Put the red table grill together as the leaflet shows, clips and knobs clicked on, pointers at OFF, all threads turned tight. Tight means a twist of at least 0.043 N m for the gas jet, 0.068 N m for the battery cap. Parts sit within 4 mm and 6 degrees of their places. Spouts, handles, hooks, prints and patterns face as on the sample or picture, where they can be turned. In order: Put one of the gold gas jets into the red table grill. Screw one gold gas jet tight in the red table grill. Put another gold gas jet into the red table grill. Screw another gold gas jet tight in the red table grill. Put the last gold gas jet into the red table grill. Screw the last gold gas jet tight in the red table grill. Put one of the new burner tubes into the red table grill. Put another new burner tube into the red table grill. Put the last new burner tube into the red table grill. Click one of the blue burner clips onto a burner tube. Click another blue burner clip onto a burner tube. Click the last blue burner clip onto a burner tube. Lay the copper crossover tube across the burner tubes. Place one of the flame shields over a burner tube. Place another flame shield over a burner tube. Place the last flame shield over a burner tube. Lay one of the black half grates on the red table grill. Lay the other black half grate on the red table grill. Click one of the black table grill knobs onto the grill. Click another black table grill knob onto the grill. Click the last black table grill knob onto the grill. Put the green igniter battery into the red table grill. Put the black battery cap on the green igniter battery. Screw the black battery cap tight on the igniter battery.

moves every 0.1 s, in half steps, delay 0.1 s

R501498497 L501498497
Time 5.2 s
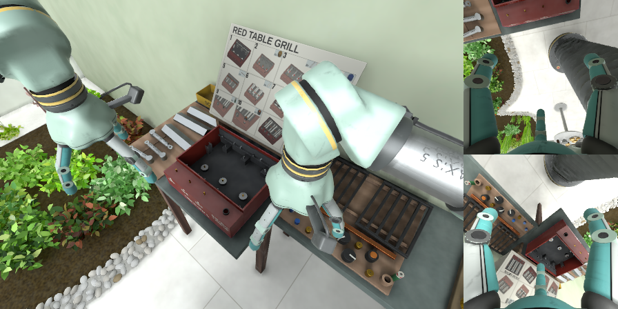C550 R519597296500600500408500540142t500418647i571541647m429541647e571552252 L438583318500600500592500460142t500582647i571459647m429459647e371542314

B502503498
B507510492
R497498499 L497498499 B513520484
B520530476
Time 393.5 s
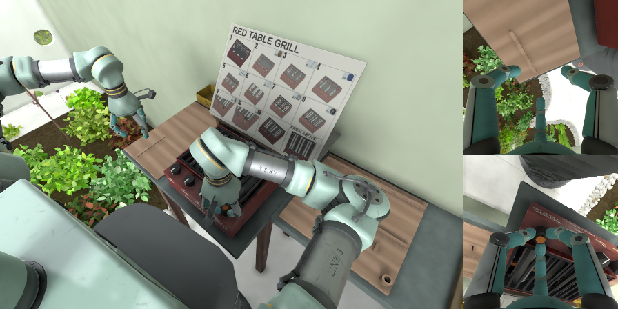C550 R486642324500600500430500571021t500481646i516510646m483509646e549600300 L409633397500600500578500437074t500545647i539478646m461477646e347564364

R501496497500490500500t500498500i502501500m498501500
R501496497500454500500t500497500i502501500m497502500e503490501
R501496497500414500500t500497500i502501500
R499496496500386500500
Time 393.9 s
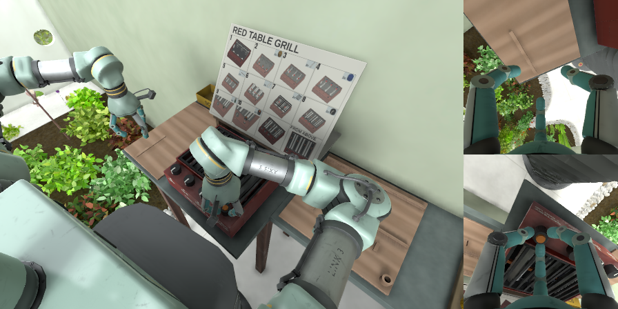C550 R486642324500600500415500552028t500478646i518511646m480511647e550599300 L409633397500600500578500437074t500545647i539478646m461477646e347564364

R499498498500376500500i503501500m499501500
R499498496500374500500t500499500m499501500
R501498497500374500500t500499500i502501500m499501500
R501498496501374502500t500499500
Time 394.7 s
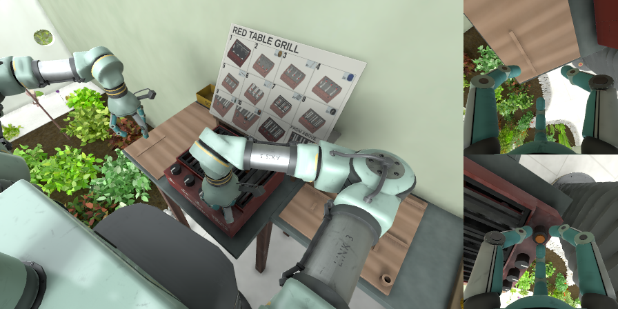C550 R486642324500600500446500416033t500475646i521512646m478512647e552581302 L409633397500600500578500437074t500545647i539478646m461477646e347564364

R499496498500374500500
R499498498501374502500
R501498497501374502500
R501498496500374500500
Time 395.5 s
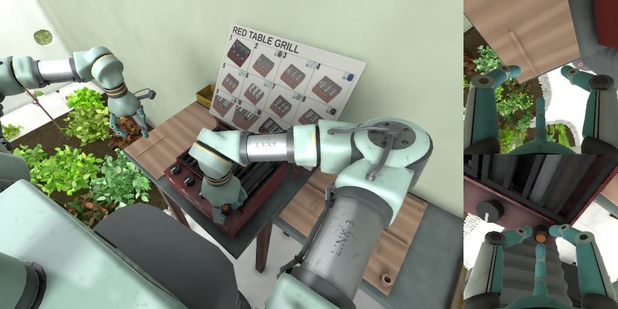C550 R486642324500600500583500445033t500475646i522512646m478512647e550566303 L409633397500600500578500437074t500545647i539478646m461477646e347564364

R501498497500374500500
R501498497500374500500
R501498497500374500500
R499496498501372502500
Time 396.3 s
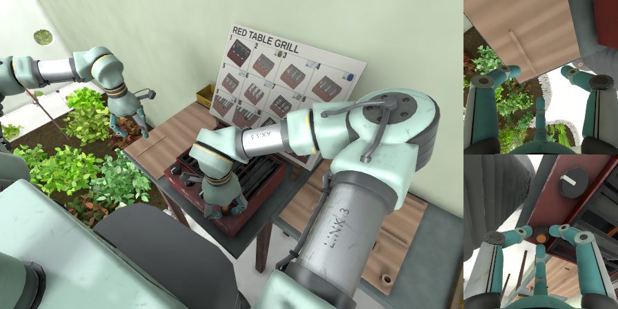C550 R486642324500600500548500588033t500475646i522512646m478512647e546554303 L409633397500600500578500437074t500545647i539478646m461477646e347564364

R499498498501380502500
R501500496500416500500
R501502496500456500500t500503500i497499500m504498500
Rt500504500i496498500m505498500
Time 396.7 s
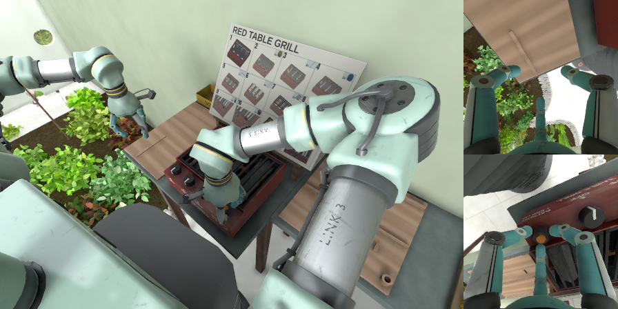C550 R486642324500600500504500600032t500476646i521512646m479512647e545551303 L409633397500600500578500437074t500545647i539478646m461477646e347564364

R501500497500500500500t500504500m505498500
Rt500504500i496498500m505497500
R501498497500510500500t500504500i496498500m500500499
R499498496500544500500t500501500i499500500m502499499
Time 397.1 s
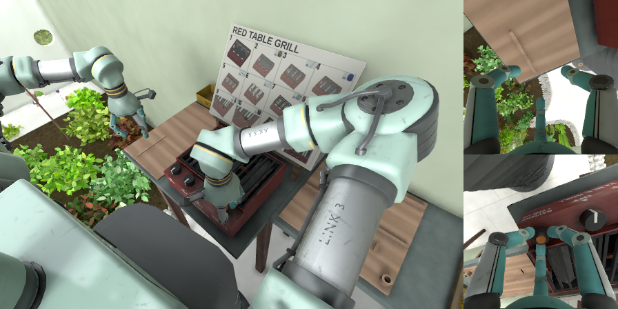C550 R486642324500600500505500600024t500481647i518510647m483510647e545551303 L409633397500600500578500437074t500545647i539478646m461477646e347564364

R499498496500586500500t500505497i492496496m510495495
R501498497500614500500t500509495i487493493m516491492
R501498497500624500500t500510496i486492493m516490492
R501498497502626499500t500511495i485492492m516490491
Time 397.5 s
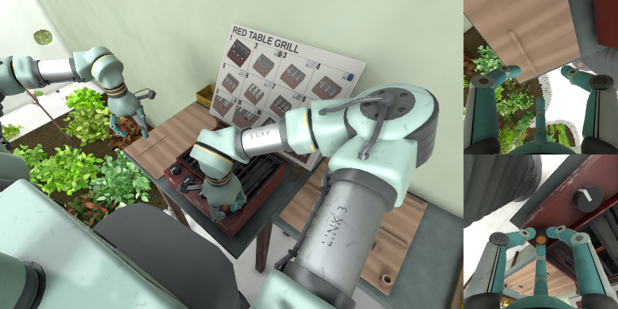C550 R486642324500600499560501580021t500482646i517509646m484510646e547555303 L409633397500600500578500437074t500545647i539478646m461477646e347564364

R499496496502626499500t500512494i483492490m517489490
R499498496500626500500t500513493i482492490m518489489
R501496496500626500500t500513494
R501496496500626500500
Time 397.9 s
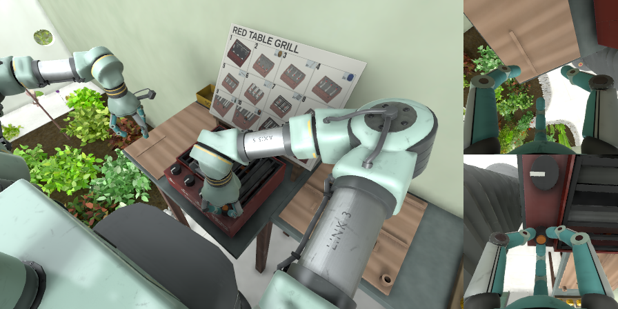C550 R486642324500600500599500515020t500482645i517509646m484509646e549561303 L409633397500600500578500437074t500545647i539478646m461477646e347564364

R501496496500626500500
R501496496500626500500
R501496496500628500500
R501496496500628500500
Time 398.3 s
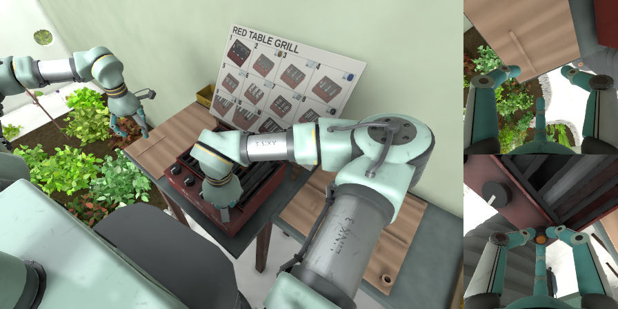C550 R486642324500600500581500441021t500482646i517508646m484509646e551567302 L409633397500600500578500437074t500545647i539478646m461477646e347564364

R501496496500626500500
R501496496500626500500e504546499
R501496496499626498500
R501496496499626498500
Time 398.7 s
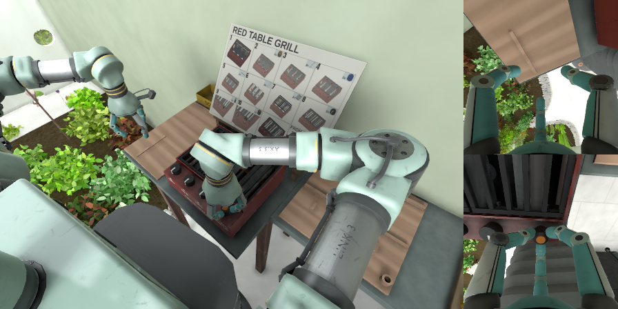C550 R486642324500600500516500401021t500482646i517508646m484509646e552575302 L409633397500600500578500437074t500545647i539478646m461477646e347564364

R501496496500626500500
R499496496500626500500
R499496496500626500500i482493491m518489490
R499496496500626500500
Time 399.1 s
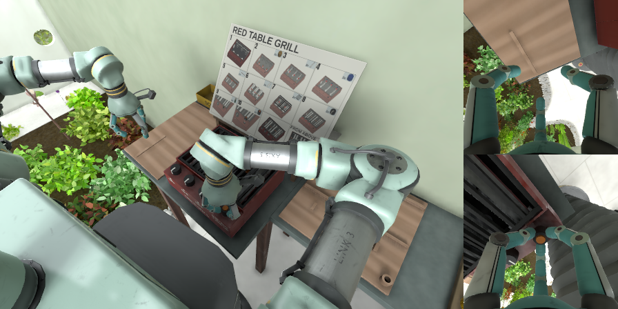C550 R486643324500600500435500424021t500482646i516508646m484509646e552583301 L409633397500600500578500437074t500545647i539478646m461477646e347564364

R499496496500626500500
R499496496500626500500
R499496496500626500500
R499496496500626500500
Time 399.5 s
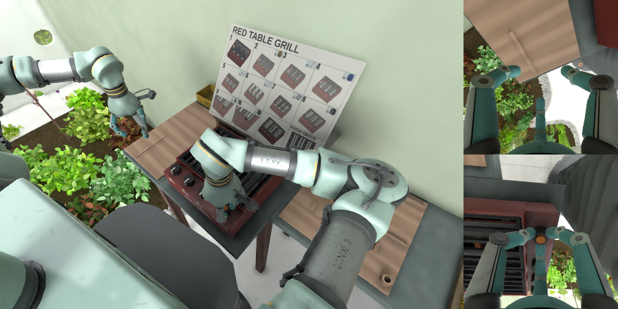C550 R486643324500600500402500482021t500482646i516509646m484509646e552591301 L409633397500600500578500437074t500545647i539478646m461477646e347564364

R499496496500626500500
R499496496500626500500e487550498
R499496498500620500500
R499496498500584500500
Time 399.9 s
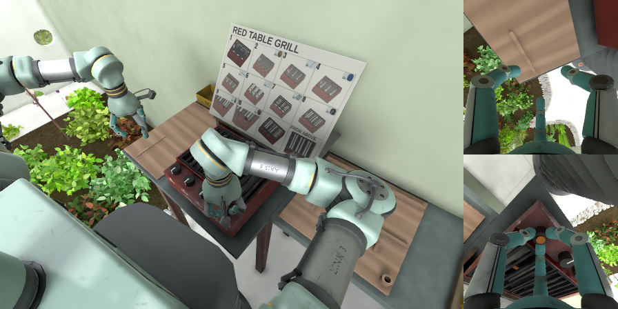C550 R486643324500600500417500556021t500482646i516509646m483509647e550600300 L409633397500600500578500437074t500545647i539478646m461477646e347564364

R501494497
Rt500511495i485495492m516490491
Rt500510496i487496494m514491493
Rt500511495i485495492m516490491
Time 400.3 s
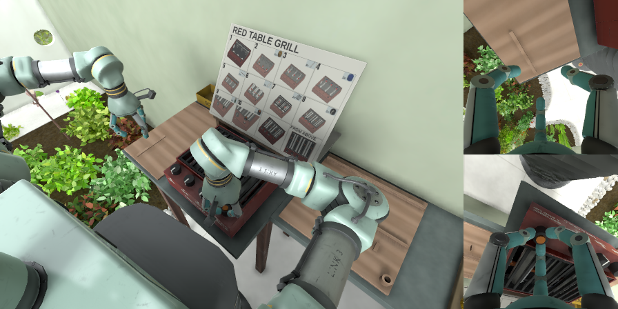C550 R486643324500600500428500570021t500482646i516509646m484509647e549601300 L409633397500600500578500437074t500545647i539478646m461477646e347564364

Rt500513494i483494491m518489490
Rt500513493i482493490m518488489
hold
R499492496
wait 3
Rt500507497i491497496m510494495
R499490498t500501500i499500500m501500500
R499490498500498500500t500499500i501501500m499501500
R501490497500490500500t500498500i502501500m498501500
